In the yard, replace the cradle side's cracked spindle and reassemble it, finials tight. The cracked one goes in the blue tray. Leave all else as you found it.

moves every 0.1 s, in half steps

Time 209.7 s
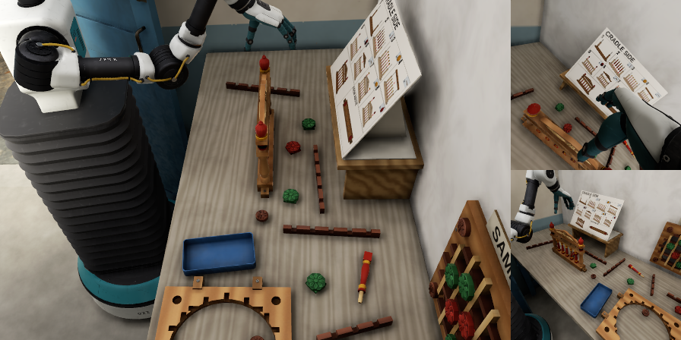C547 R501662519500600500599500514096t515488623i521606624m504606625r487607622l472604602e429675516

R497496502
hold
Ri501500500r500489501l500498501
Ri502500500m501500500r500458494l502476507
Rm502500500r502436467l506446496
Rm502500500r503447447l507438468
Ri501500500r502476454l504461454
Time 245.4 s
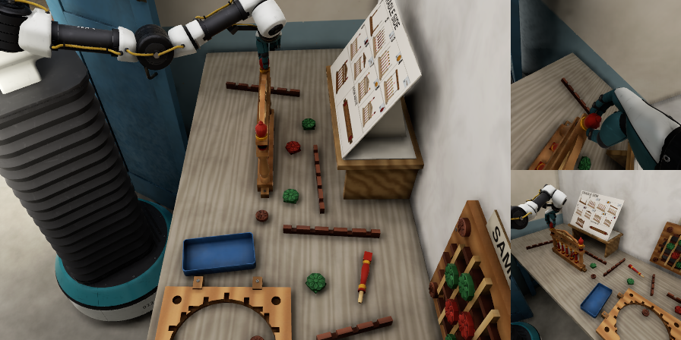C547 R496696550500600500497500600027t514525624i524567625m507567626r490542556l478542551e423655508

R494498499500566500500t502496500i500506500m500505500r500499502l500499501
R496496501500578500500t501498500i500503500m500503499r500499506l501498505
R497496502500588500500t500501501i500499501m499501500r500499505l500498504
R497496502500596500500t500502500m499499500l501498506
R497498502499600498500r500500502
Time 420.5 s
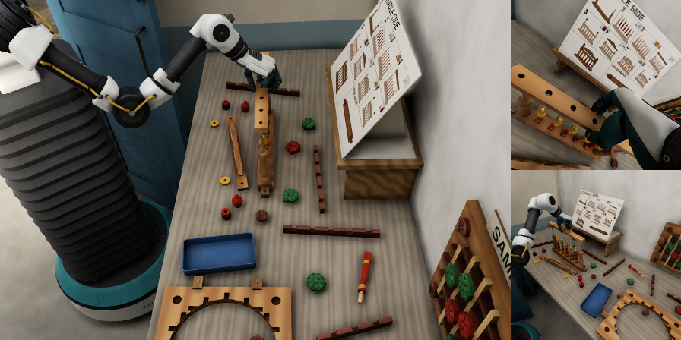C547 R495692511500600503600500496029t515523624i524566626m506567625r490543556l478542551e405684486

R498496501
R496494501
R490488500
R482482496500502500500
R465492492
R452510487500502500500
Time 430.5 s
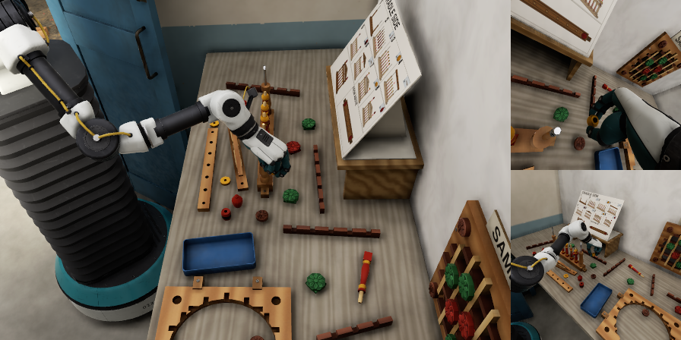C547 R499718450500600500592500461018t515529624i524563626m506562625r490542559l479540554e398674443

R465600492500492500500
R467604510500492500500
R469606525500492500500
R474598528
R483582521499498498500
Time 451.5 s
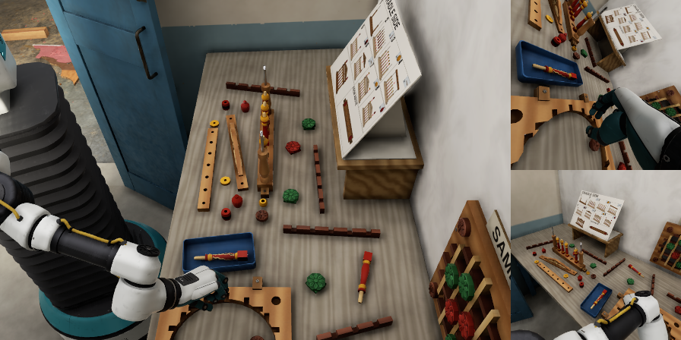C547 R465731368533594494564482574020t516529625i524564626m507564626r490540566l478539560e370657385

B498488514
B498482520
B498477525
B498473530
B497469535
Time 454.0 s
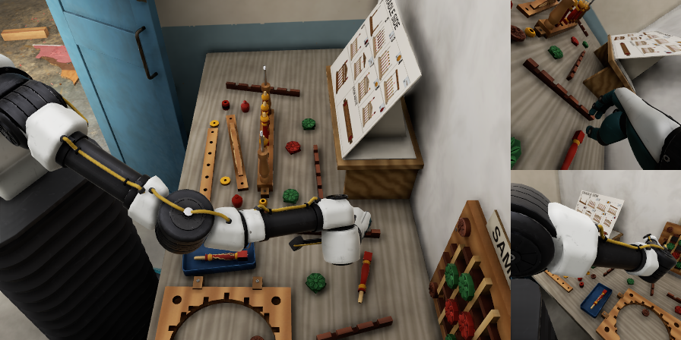C547 R547731407531594514513482597020t516529625i524564626m507564626r490540566l478539560e459656368

hold
hold
hold
hold
hold
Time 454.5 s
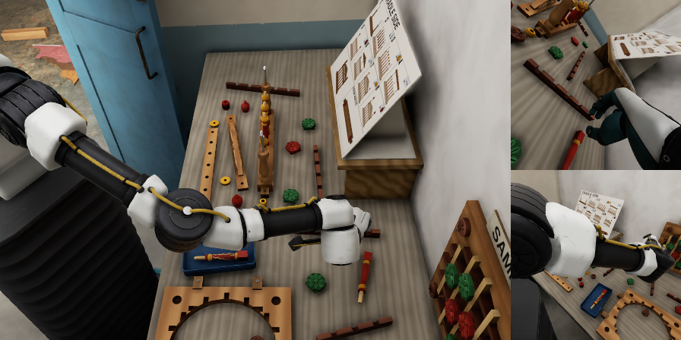C547 R547732407531594514513481597020t516529625i524564626m507564626r490540566l478539560e459657369

hold
R496494501501506502500t499499500i500501500m500501500
R497496500501512504500t499495500i500505500m500505500
R500496497502518509500
R503496495503526510500
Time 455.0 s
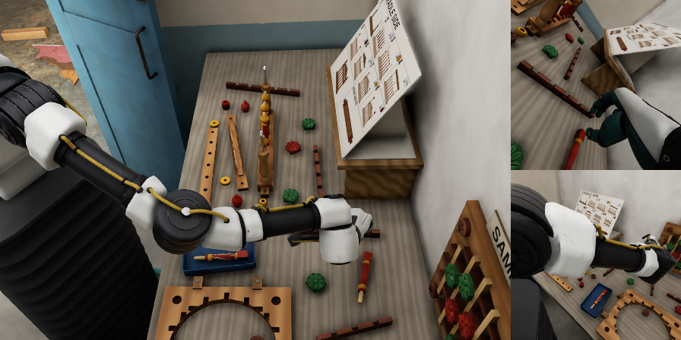C547 R547732406528595512523481595029t515525625i524569626m507569626r490540566l478539560e459656368

R506496495504532512500
R505496493503534513500
R507496492503534513500
R507498489501536512500
R505498491503536510500
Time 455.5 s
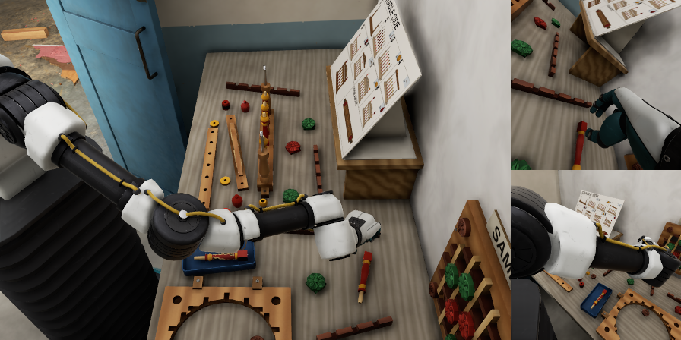C547 R550732403519598507553483583030t514524625i524569626m507569626r490540566l478539560e457656365

R505498491504536512500
R507496489506536511500
R504498489506538511500
R503498488505536509500
R503498488505536509500
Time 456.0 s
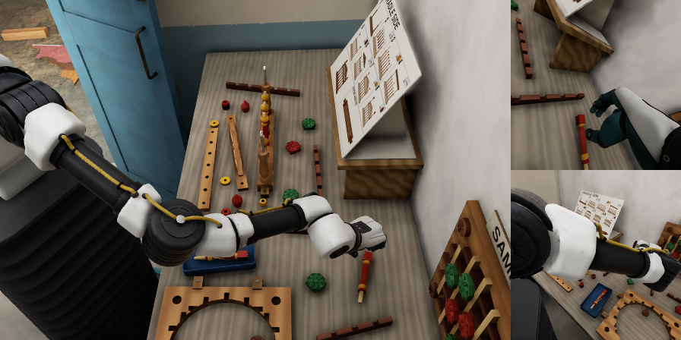C547 R552733400512599507578486562030t514524625i524569626m507569626r490540566l478539560e455657363

R504498489506536508500
R503500488506538508500
R502500486506538508500
R502502486506538508500
R500506487506536508500
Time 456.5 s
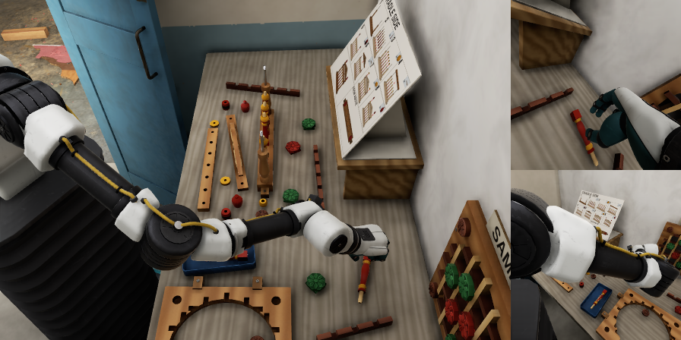C547 R553734396507599509594490532030t514524625i524569626m507569626r490540566l478539560e453661363

R500506487505538506500
R499508488505538506500
R499510488505536506500
R497512487505536506500
R497512487504538505500
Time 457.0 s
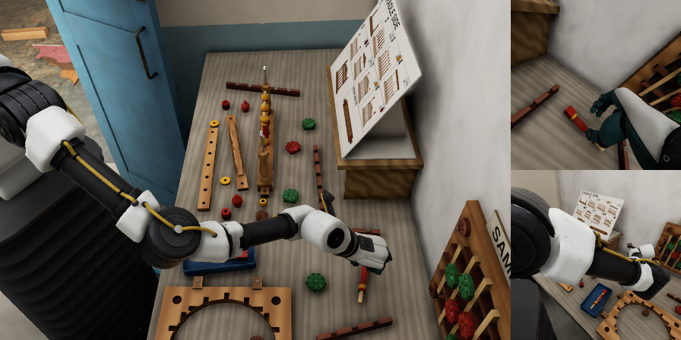C547 R554737393504599512600495503030t514524625i524569626m507569626r490540566l478539560e451666366

R497512490504538505500
R495514491504536505500
R497512492505530503500
R497512492502524503500
R496516495501514502500
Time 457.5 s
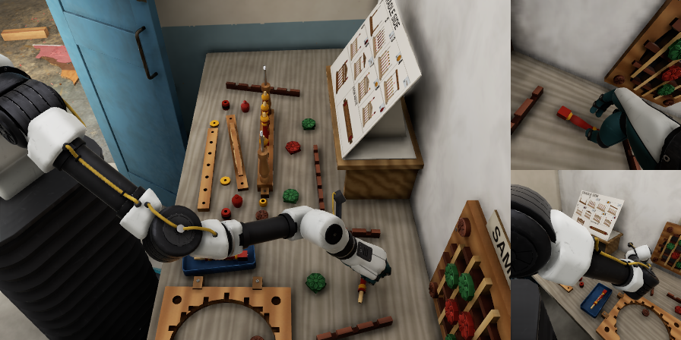C547 R554742390504599514596500472030t514524625i524569626m507569626r490540566l478539560e451671372

R497520500500506500500
R496514501
hold
hold
hold
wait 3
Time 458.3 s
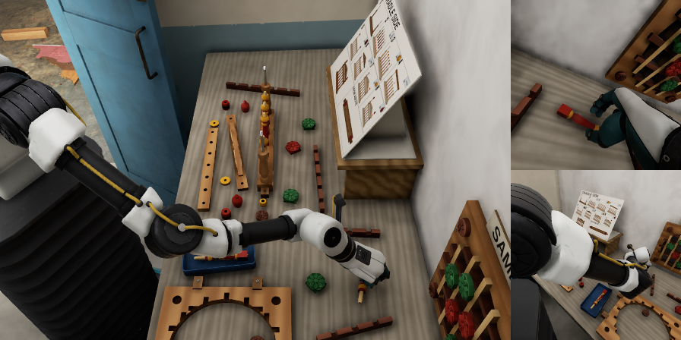C547 R553745390504599514596500471030t514524625i524569626m507569626r490540566l478539560e451673375

R497504492500502500500
R493514485
R493524488500502500500
R495526494500502500500
R496524498
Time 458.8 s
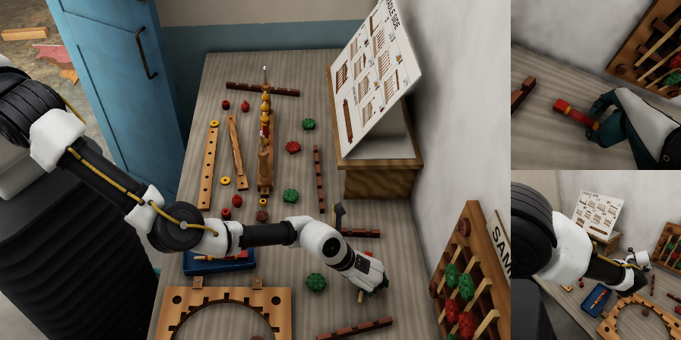C547 R553751387504599515595500470030t514524625i524569626m507569626r490540566l478539560e451675379

R496516501
R494508502
hold
R496496501
hold
Rm499501500
Rt501508500i500493500m499495500
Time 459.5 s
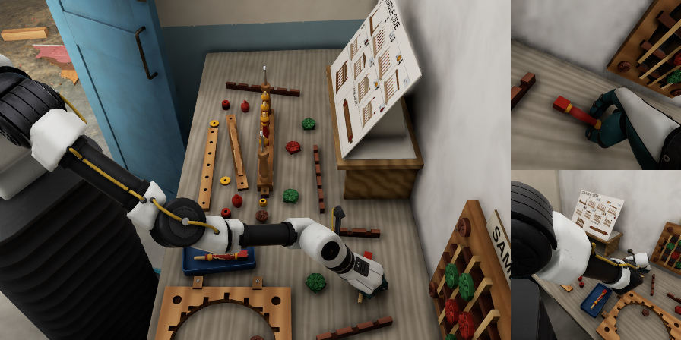C547 R553753387505599514595500470030t514524625i524569626m507569625r490540566l478539560e451676382

Rm500495500
Ri500493500m500495500
Rt500506500i500493500m500495500
Rt500506500i500493500m500495500
Ri500493499m500495500
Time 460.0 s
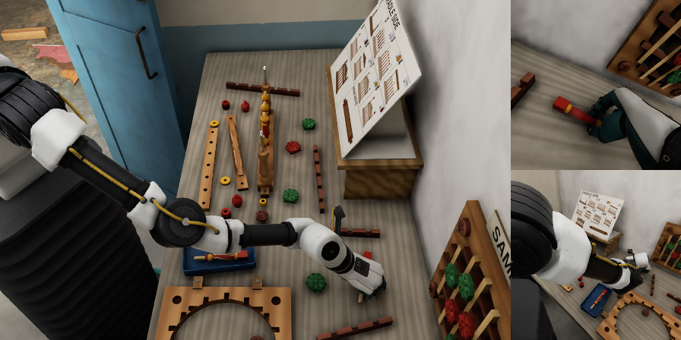C547 R553753387505599514595500470014t515532625i524560626m506562625r490540566l478539560e451676382

Rt500503499i499496499m500499500
Rt500509497i498495498m500498499r500501499l501500499
Rt501515495i498493498m500496498r500500497l501500497
Rt502518494i498491497m500494497
R496488501r500500497
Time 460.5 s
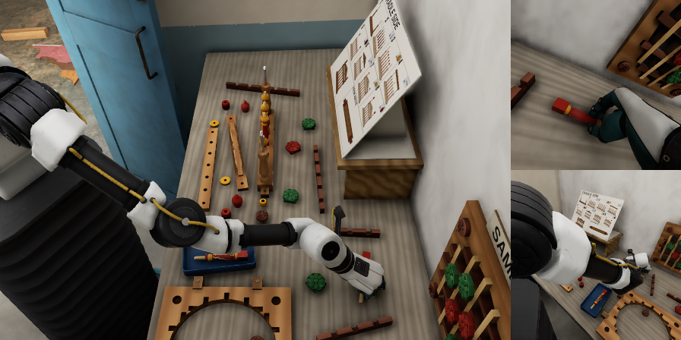C547 R553753387504599514595500469011t515534625i524559626m507561625r490540564l479539557e451676382

R496472501i498490496m499493497r500500497l501501497
R497452502499498498500r500500497
R497438505495496497500r500500497
R493436511491492495500r500500497l500500498
R489438519484486492500
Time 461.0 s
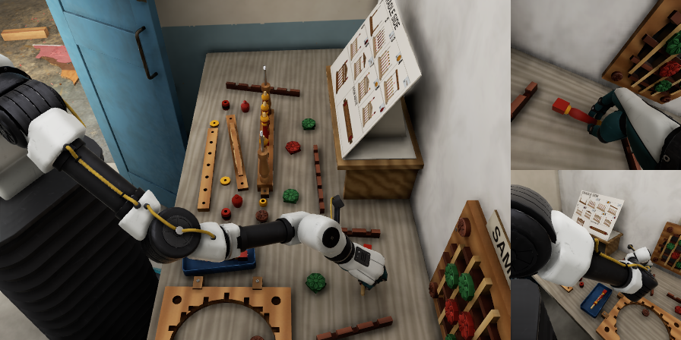C547 R553742388506599511596497472011t515534625i524559626m506561625r490540560l479540554e450672371

R484440528479482489500r500501497l500500498
R480440539475478487500
R475438550473478485500
R472436558473478485500r499501499l500501499
R469440565473478485500
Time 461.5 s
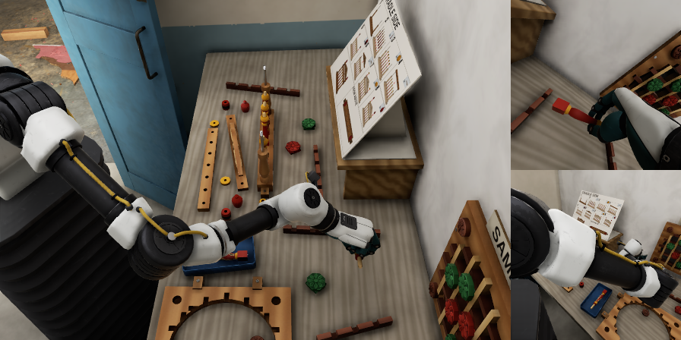C547 R548727397518598491598481492011t515534625i524559626m506561625r490541557l479540552e448665361

R466440573473476485500
R462442578473478485500r500502499l500501499
R462444581473478485500
R463446582475478487500
R463446582472476487500
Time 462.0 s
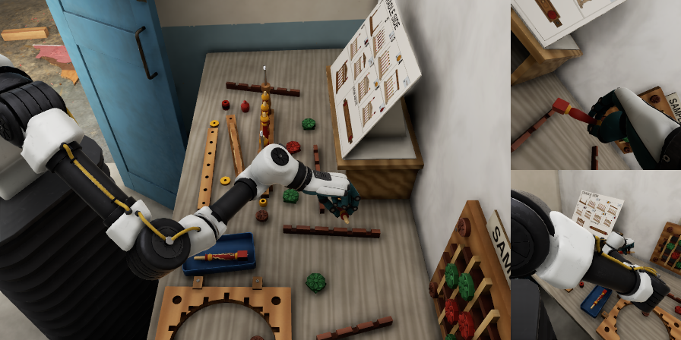C547 R540712416535590474593469518011t515534625i524559626m506561625r490543556l478541551e445672365

R464446577472478487500
R464448574473478485500
R466450573475478487500
R468454566476480486500
R475462553480484488500
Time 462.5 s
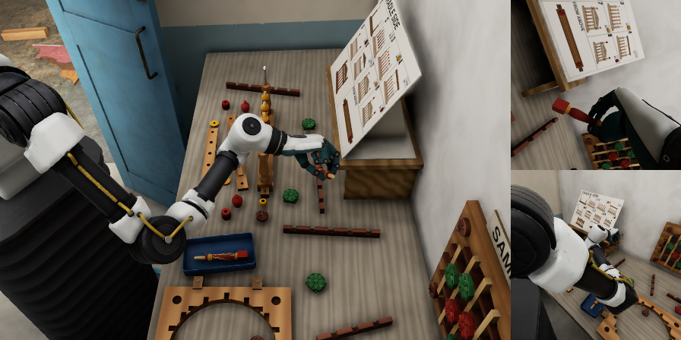C547 R531699434551577462583465543011t515534625i524559626m506561625r490543556l478541551e439686380

R482472539485486491500
R490482523492492496500
R495492509496496498500
hold
hold
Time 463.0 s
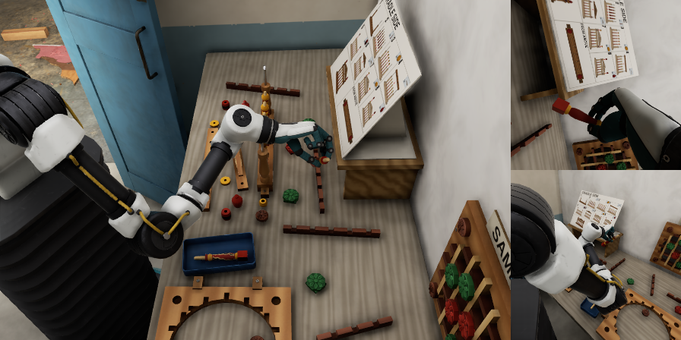C547 R529695440557572460579465551011t515534625i524559626m506561625r490543556l478541551e436689385

hold
hold
hold
R498498501
R498500501
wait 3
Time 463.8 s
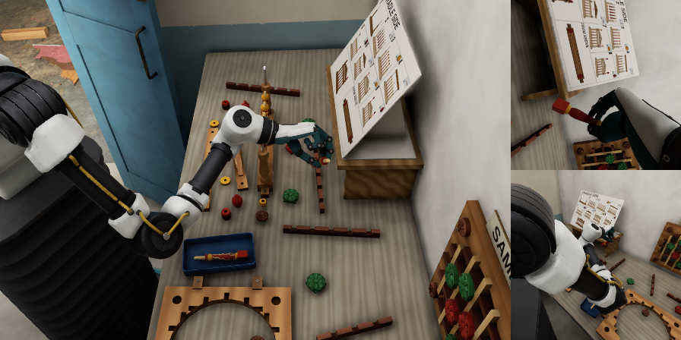C547 R529696440557572460579465551011t515534625i524559626m506561625r490543556l478541551e436689385

B503503505
B510512518
B520525534
B528535547
B532540554
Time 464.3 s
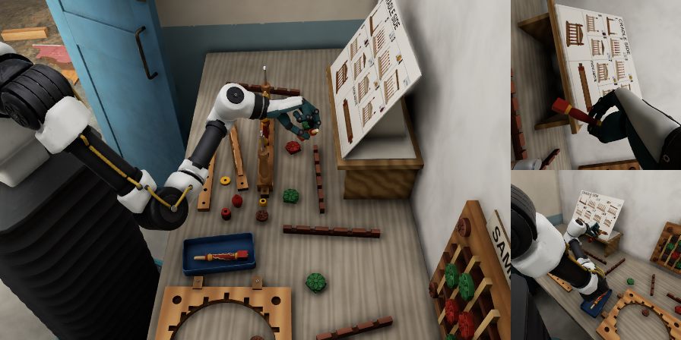C547 R523696473561572467572465559011t515534625i524559626m506561625r490543556l478541551e436690405

B530539552
Rt504517494 B524531543
B515518526
hold
hold
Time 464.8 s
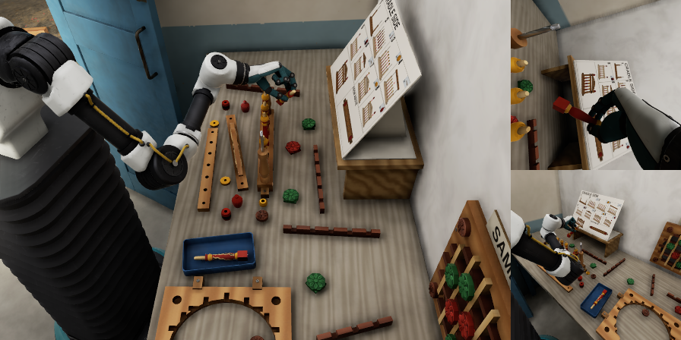C547 R512696505565571473566465567011t516534625i524559626m506561625r490543556l478541551e434689429

R507498492501500502500
R499498506
hold
hold
hold
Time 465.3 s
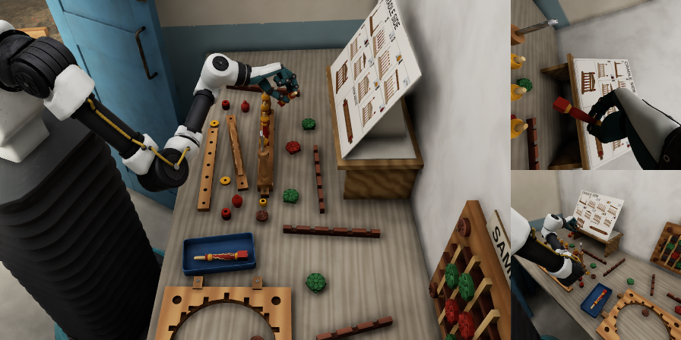C547 R513696504564572473566465567011t516534625i524559626m506561625r490543556l478541551e434690431

hold
Rt502517495
hold
R496496501
R487492503498496497500
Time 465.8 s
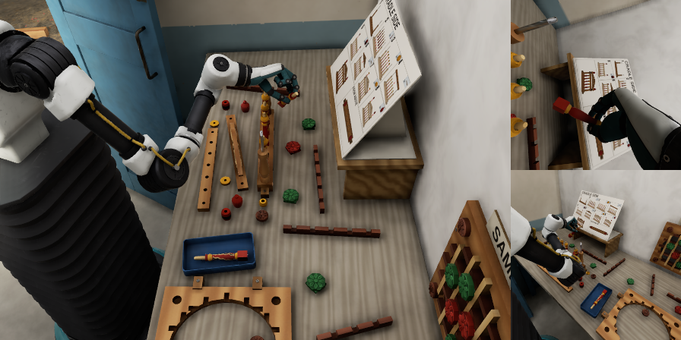C547 R513696504564572473566466567011t515534625i524559626m506561625r490543556l478541551e434689430

R474490503492494493500
R457486501487488490500
R443484499483484485500
R434484496481480482500
R426488497478478482500
